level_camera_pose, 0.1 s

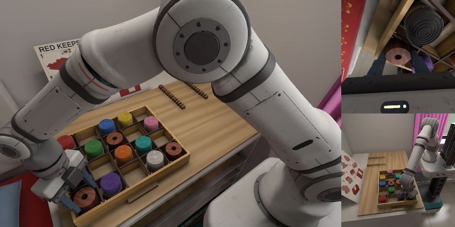R -204 505 214, 29 95 -9, 30 0 95, 56. Base. Camera 593, 3 68 73, 100 -5 0
R449626303529595491530500595056 B500500500

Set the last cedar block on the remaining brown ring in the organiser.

R449625303528595491530500595072
